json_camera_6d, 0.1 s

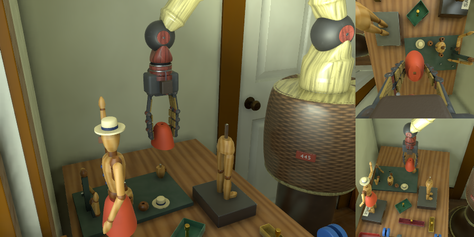R -47 37 890, 0 93 36, -90 16 -40, 58. Base. Camera 577, -1 -93 -36
{"arm": {"position": [-0.047, 0.037, 0.890], "rotation": [0.432, 0.320, -0.843, -0.902, 0.156, -0.403], "gripper": 0.058}, "base": [0.000, 0.000, 0.000]}

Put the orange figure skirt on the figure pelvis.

{"arm": {"position": [-0.011, 0.006, 0.863], "rotation": [0.424, 0.318, -0.848, -0.905, 0.162, -0.392], "gripper": 0.050}, "base": [0.000, 0.000, 0.000]}
